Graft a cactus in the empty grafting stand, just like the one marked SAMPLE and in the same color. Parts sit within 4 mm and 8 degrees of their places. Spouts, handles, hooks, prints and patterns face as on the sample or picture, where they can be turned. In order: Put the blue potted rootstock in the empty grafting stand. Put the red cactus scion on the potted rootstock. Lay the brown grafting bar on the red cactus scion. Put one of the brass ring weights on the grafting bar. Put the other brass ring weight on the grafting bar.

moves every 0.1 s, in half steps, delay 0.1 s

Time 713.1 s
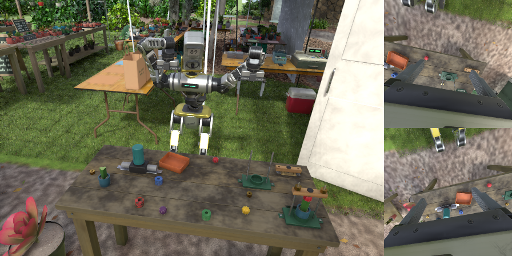C529 R472613585500600500599500485110e432574643 L583617560500600500599500485110e601587625

hold
B500500503
B500500510
B500500521
L502500501 B500500531
B500500541
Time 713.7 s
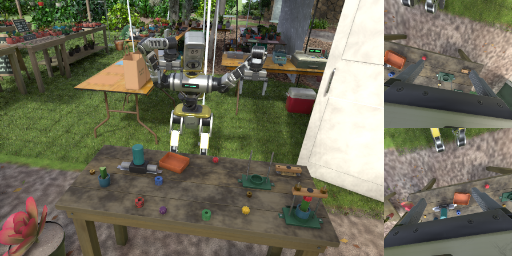C529 R477613583500600500600500491110e434574639 L589617564500600500600500491110e604587630

R502500501 L502500501 B500500549
B500500557
R503500499 L502500501 B500500564
B500500570
L501500503 B500500574
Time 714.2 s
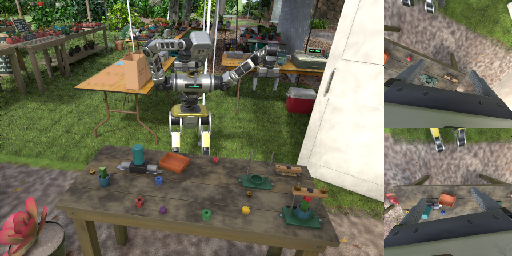C529 R500613579500600500599500514110e446574623 L614617586500600500599500514110e613587654

B500500576
B500500578
B500500578
B500500577
B500500574
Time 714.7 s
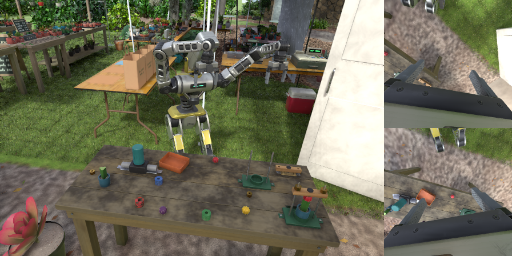C529 R533613582500600500589500545110e465574608 L638617626500600500589500545110e616587687

B500500570
B500500565
B500500558
B500500550
L499500497 B500500542
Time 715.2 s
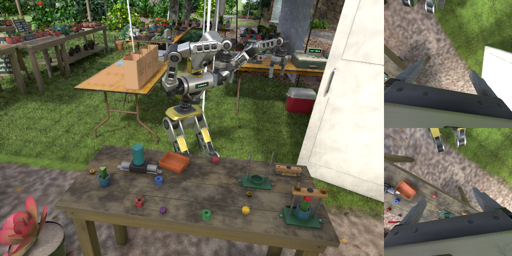C529 R553613590500600500578500563110e483574600 L646617655500600500578500563110e611587712

R498500499 B500500533
B500500523
L501500498 B500500512
R498500499 L499500496 B502500501
B510500490
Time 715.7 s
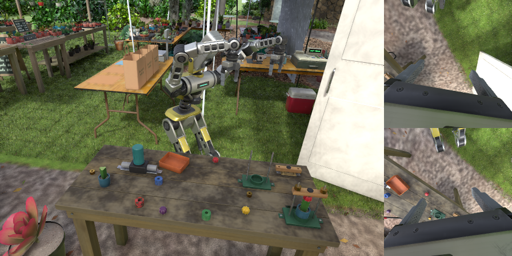C529 R559613594500600500573500568110e489574598 L648617664500600500573500568110e609587719

L501500498 B522500480
B534499470
R502502494 L504502495 B544498460
B553498452
B559497447
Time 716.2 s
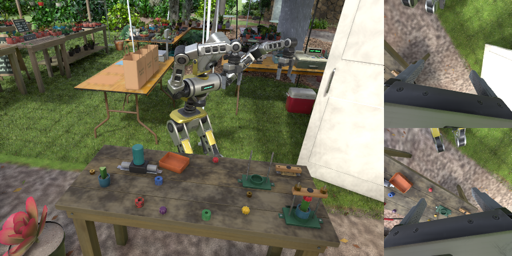C529 R560613572500600500581500559110e491574586 L657616631500600500581500559110e626587690

L501502498 B562497444
B563497443
B562497444
B559497447
B553497452
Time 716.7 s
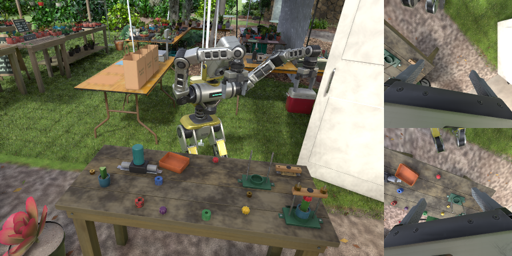C529 R557613536500600500592500540110e492574564 L664617572500600500592500540110e646587637

B544498459
B534499468
B524499478
B512499489
R501500503 L501498504
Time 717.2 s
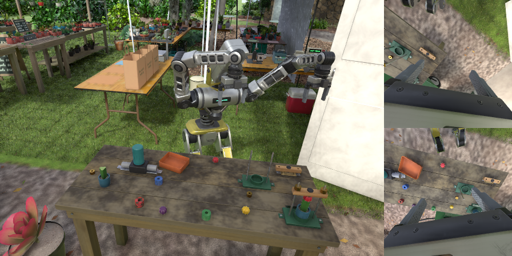C529 R552613517500600500595500530110e491574553 L662617542500600501595500530110e651587609

hold
R501498503
hold
hold
hold
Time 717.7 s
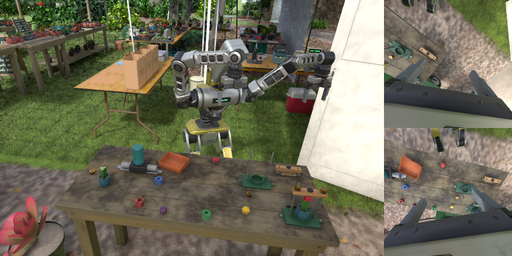C529 R552613518500600500595500530110e491574553 L663616544500600500595500530110e651587610

R498500499500500500463 L499502502500500500460
R488506498e484506490 L502514505500500500460
R472512495e467512485 L504526512500498500460
R453520490498502499500e447516482 L506544521500494500470
R436528484498504499500e429524480 L507558528500490500500
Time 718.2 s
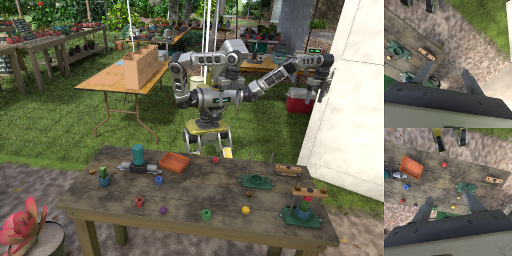C529 R546615517500600499596500529073e484577551 L663622546500600500595500532062e654589614

R420534481496506499500e415530488 L511566531500486500500
R408538479492508497500e404540490 L511566531500484500500
R402538477490512499500 L510566533500482500500
R402540477490514499500e407550500 L508568532500480500500
R404540478490514499500e410558503 L510568533500480500500
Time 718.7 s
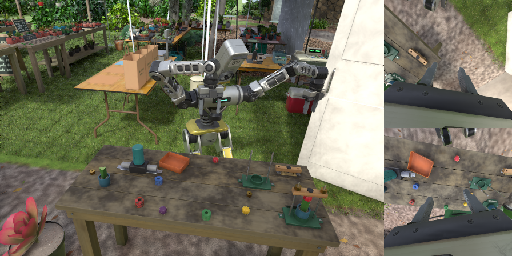C529 R521626511502600492598500520073e458588549 L666641555501600500589500547050e662599626

R404540478490514499500e416568505 L511568531500482500500
R404538478490514499500e423574510 L511568531500482500500
R403538475489514501500e428572518 L510568533502480501500
R403540475487514500500e434576520 L510566533502480501500
R404540478487514500500e440582522 L510566533500480500500
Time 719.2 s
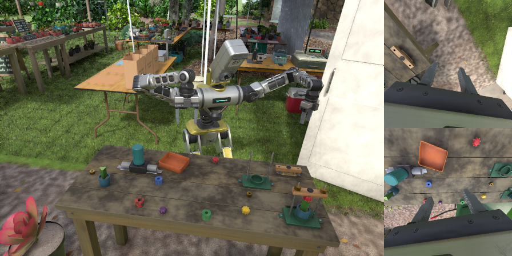C529 R494637505502598481600499507073e437608552 L669660564500600500578499562050e668612635

R402540477489514501500 L510568533500480500500
R404538478489514501500 L511566531500482500500
R416534480491512501500 L510558527500484500500
R427528484491510501500 L507550523500486500500e508650496
R430528482491510501500 L506550521500488500500e495644496
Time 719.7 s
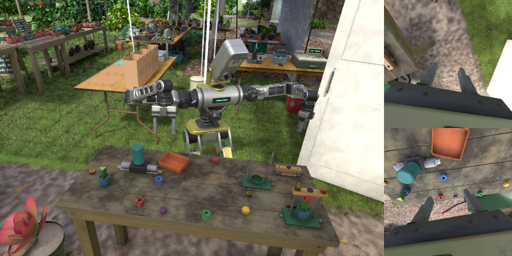C529 R470647500499596472600499495073e426629560 L671676571500600499567500574050e672643641

R418532480490512503500 L509558529502484501500e483602511
R406536478490514503500 L510564533503482499500e478568526
R402538477489514502500 L510566533501484498500e476548538
R402540477489514502500e490550537 L511562531500488500500e478530539
R402538477489514502500e492540537 L509548524e485510533
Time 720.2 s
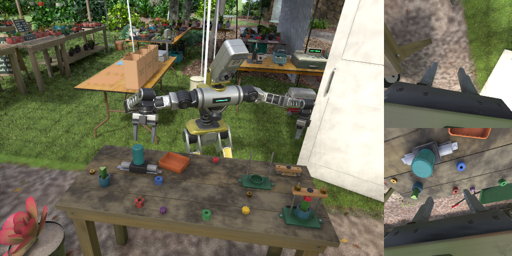C529 R445657494494593463599500483073e422645569 L674694580500600500556500583050e666662648

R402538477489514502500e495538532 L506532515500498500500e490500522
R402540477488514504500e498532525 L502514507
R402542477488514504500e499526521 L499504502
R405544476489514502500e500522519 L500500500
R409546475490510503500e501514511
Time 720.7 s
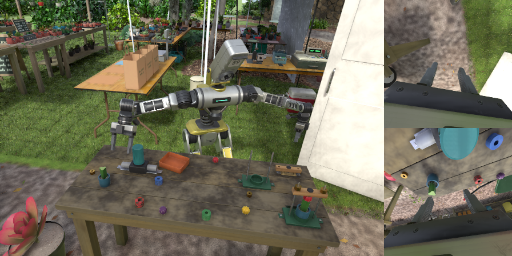C529 R418668488486588455595499470073e421653576 L675698582500600500555500583050e665662651

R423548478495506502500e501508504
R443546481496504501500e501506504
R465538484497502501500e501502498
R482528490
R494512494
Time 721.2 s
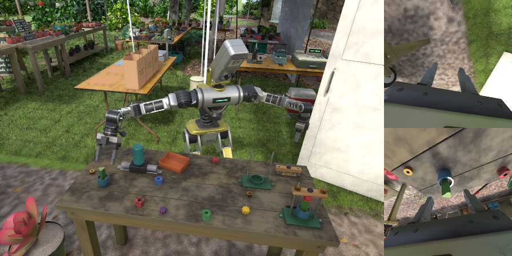C529 R404679483484587453594500467073e421654577 L675698582500600500555500583050e665662651

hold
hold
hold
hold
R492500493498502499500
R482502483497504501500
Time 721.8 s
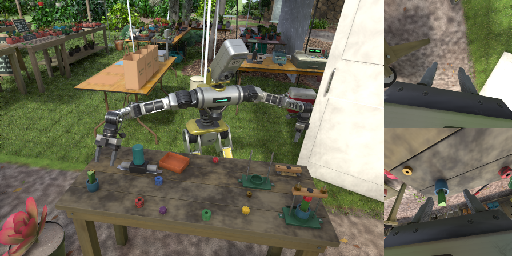C529 R403680482483586453594500466073e421654577 L675698582500600500555500583050e665662651

R469508473495506502500
R460514463490510503500
R462526464490512505500e498468487
R470538469490514505500e498468493
R479552474490514505500e499476489
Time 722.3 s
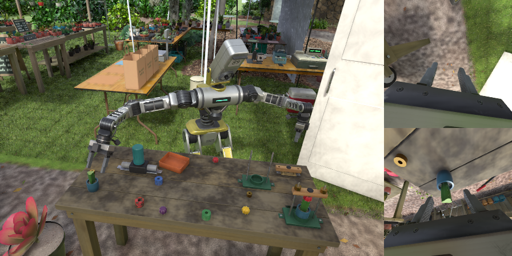C529 R394686474476582449590500457073e421647573 L675698582500600500555500583050e665662651

R484560478490512505500e501480492
R487554481492508504500e503482486
R492544487e504486482
R495532490497502501500e504490482
R496522494
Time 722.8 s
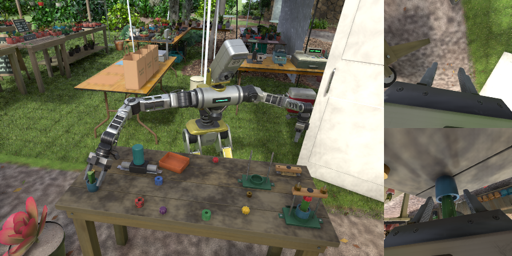C529 R391699469470578446587500451073e422642568 L675698582500600500555500583050e665662651

R499512497500500500500
hold
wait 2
R500500500500500500497
hold
R500500500500500500497
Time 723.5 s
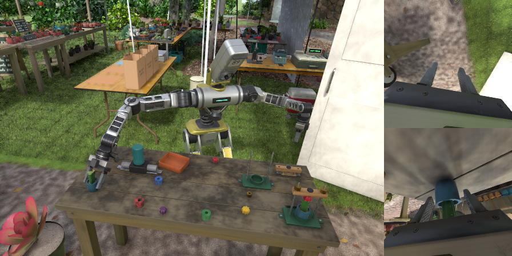C529 R391701469470578446587500451070e422642567 L675698582500600500555500583050e665662651

R500500500500500500497
R500500500500500500497
R500500500500500500497
R500500500500500500497
R500500500500500500497
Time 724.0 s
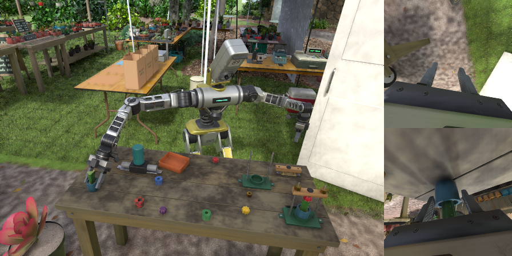C529 R391701469470578446587500451063e422642567 L675698582500600500555500583050e665662651

R500500500500500500497
R500500500500500500497
R500500500500500500497
R500500500500500500497
R500500500500500500497
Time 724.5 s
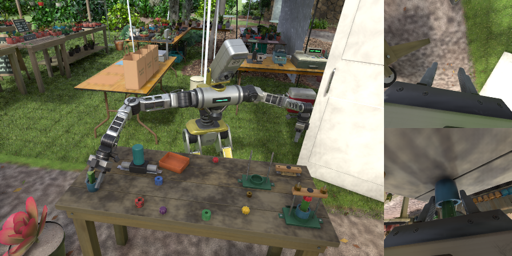C529 R391701469470578446587500451055e422642567 L675698582500600500555500583050e665662651

R500500500500500500497
R500500500500500500497
hold
R500492500
R500480500
R503456499
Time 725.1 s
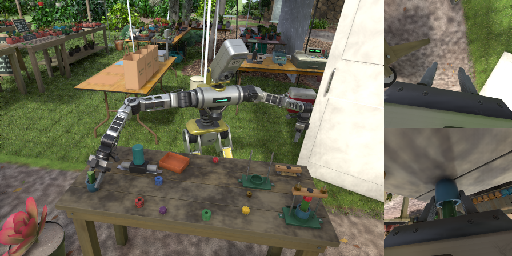C529 R390700469470579446587500451052e422642568 L675698582500600500555500583050e665662651

R506436500
R514424503
R524424504500498500500
R536432506
R548442508
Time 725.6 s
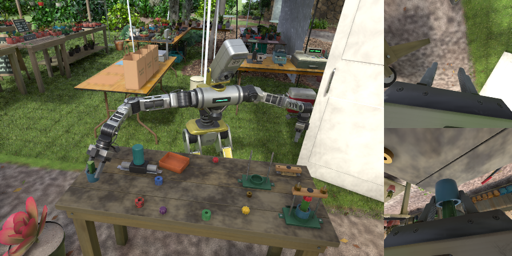C529 R396681470470579446588500452052e421643571 L675698582500600500555500583050e665662651

R560454510
R569466513500498500500
R580478514
R592488516500498500500
R602496518500496500500
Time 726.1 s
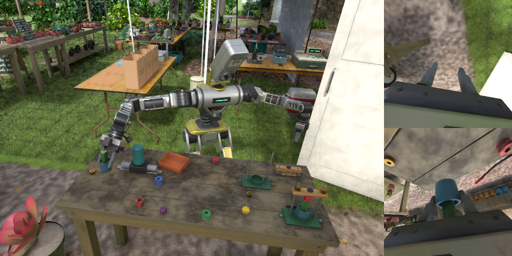C529 R413673473471579446588500453052e421643573 L675698582500600500555500583050e665662651

R605502519500496500500e501502498
R607506520500496500500e504502489
R608506518500496500500
R608504518
R609508520501496498500
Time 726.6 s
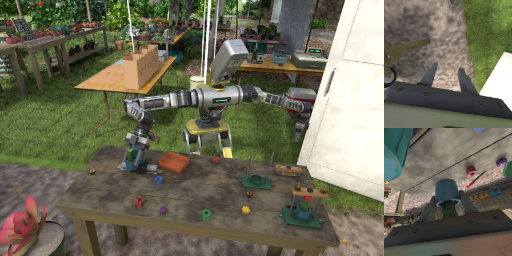C529 R445674478472578444590500456052e422641569 L675698582500600500555500583050e665662651

R607506520
R607506520500496500500
R607506520500496500500
R607506520500496500500e538466433
R607504520e546460427
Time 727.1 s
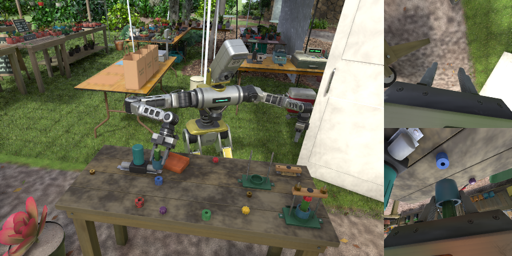C529 R472676483474578444591500458052e428634554 L675698582500600500555500583050e665662651

R607502520500496500500e555462426
R607506520501496498500e563468426
R607506520501496498500e576468427
R607504520
R607504520500496500500
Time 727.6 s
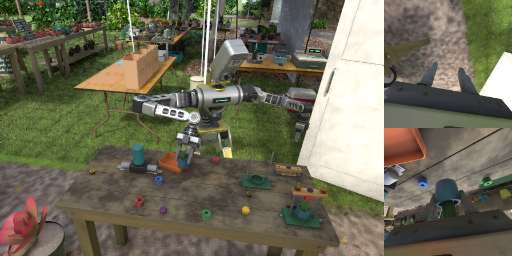C529 R505678489476579443592500462052e448625533 L675698582500600500555500583050e665662651

R605506519
R607504520498496499500
R607504520
R607506520500496500500
R607506520
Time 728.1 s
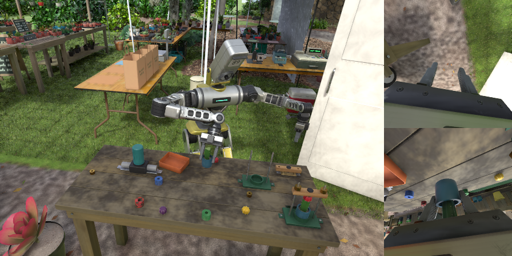C529 R531680494477578442593500464052e476623519 L675698582500600500555500583050e665662651

R607504520500496500500e608496486
R607504520
R607504520499496497500
R607506520
R606506517500496500500
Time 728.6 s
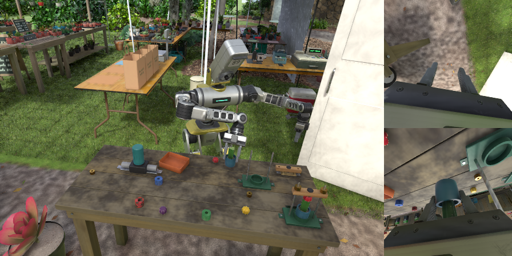C529 R561682499479578442594500467052e506624518 L675698582500600500555500583050e665662651

R605506515500496500500
R603506508
R592508497
R572510487
R543512472498498499500
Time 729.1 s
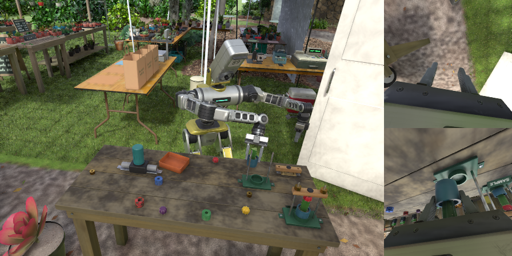C529 R589684501480579442595500468052e530628526 L675698582500600500555500583050e665662651

R513512456
R493514447
R486514449
R487518458
R491520471
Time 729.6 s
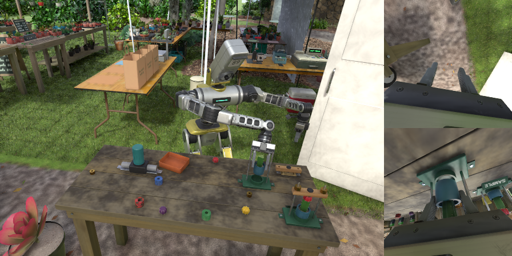C529 R590689489480578441595500468052e530632526 L675698582500600500555500583050e665662651

R494516485
R498506495
hold
hold
hold
R499502502
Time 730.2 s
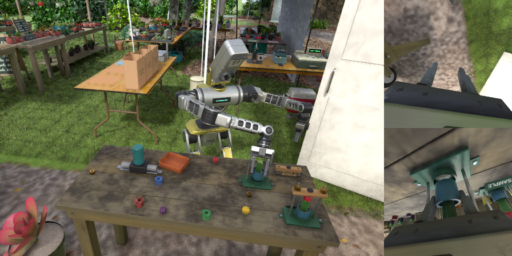C529 R589692486481578441595500469052e530633525 L675698582500600500555500583050e665662651

R499508504499500502500
R499512504
R499512502
R500512500
R502514501
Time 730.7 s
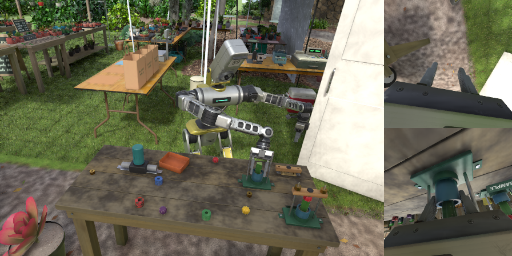C529 R589695487480578441595501469052e530635526 L675698582500600500555500583050e665662651

R502514501
R499510502
R499504502
hold
hold
R500500500500500500507
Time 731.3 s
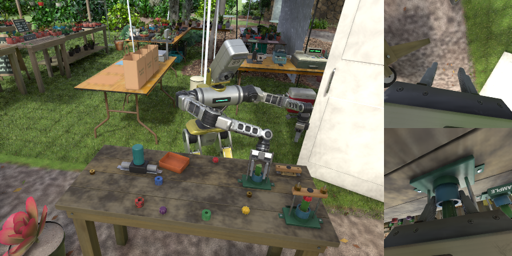C529 R589698487480578441595500469052e531636526 L675698582500600500555500583050e665662651

hold
hold
hold
R502496505
R506490515
R509482530
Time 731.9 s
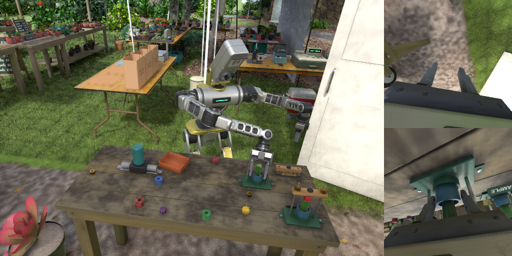C529 R589697487480578441595500469059e531636526 L675698582500600500555500583050e665662651

R514472545
R516466552502500501500
R513466555503500499500
R498472554507500498500
R479478554514500496500
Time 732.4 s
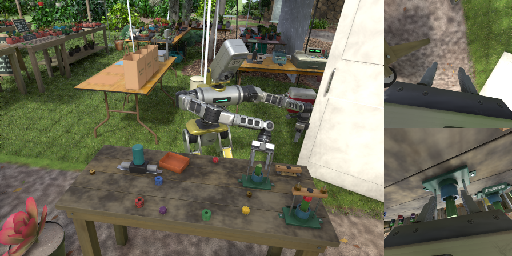C529 R593689501481579442595500469059e532630527 L675698582500600500555500583050e665662651

R457486553519500494500
R436494552526500492500
R422500549531500489500
R412504546533500490500
R407508544533500490500
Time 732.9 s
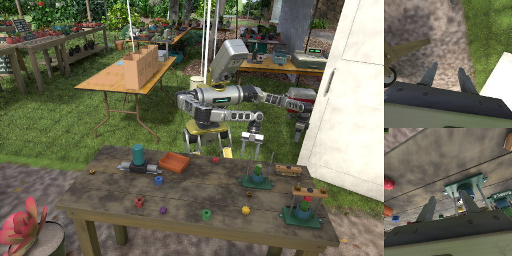C529 R577686515488591461595500470059e511629519 L675698582500600500555500583050e665662651

R405510542533500490500
R404514541535500491500
R405518542535500491500
R413522538530500491500
R428528532523500493500
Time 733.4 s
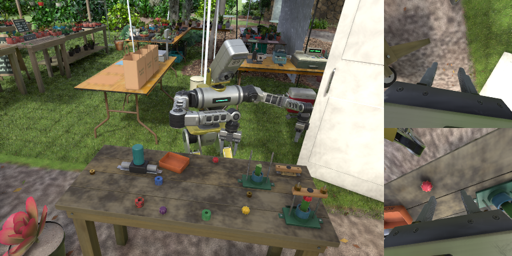C529 R552690527498599490595499470059e480636517 L675698582500600500555500583050e665662651

R448530522516500497500
R471528511509500499500
R488522504
hold
hold
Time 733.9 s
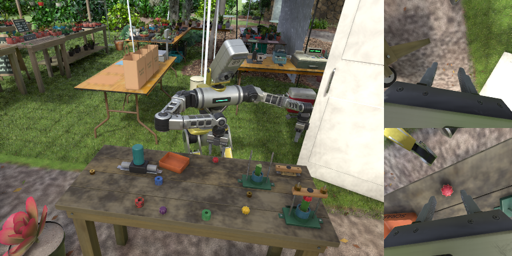C529 R542696531500600500595500470059e471640519 L675698582500600500555500583050e665662651

R500500500
hold
R500506500500500500491
R500518500
R497530501
R497538501499498502500
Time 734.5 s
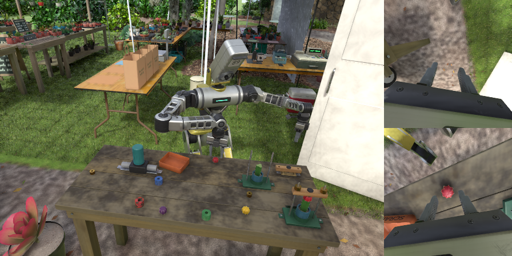C529 R542700531500600500595500470050e470642519 L675698582500600500555500583050e665662651

R499538502
R502530501500500500500
R500520500
hold
hold
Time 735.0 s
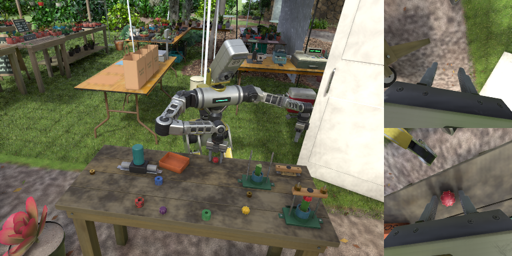C529 R542707531500600500596500471050e471646519 L675698582500600500555500583050e665662651

hold
R500498500500500500497
R500500500500500500496
hold
R500500500500500500497
hold
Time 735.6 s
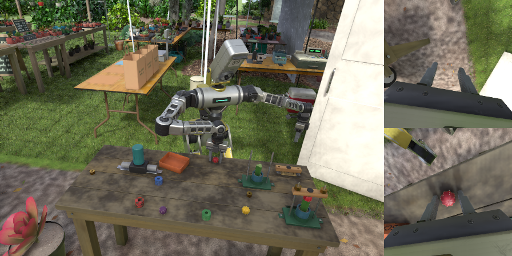C529 R542707531500600500596500471043e471646519 L675698582500600500555500583050e665662651

R500500500500500500497
hold
R500500500500500500497
hold
R500500500500500500497
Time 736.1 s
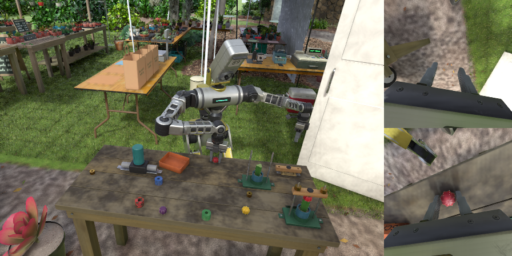C529 R542707531500600500596500471037e471646519 L675698582500600500555500583050e665662651

hold
R500500500500500500497
hold
R500500500500500500497
hold
hold
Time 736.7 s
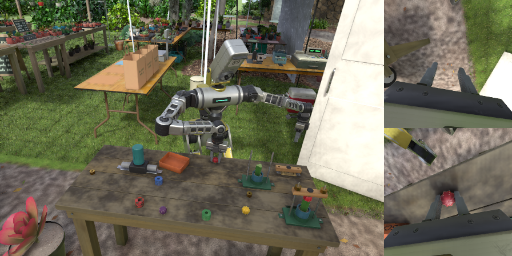C529 R542707531500600500596500471030e471646519 L675698582500600500555500583050e665662651

R500492500
R500478500
R505460498
R512444496500502500500
R529432491500504500500
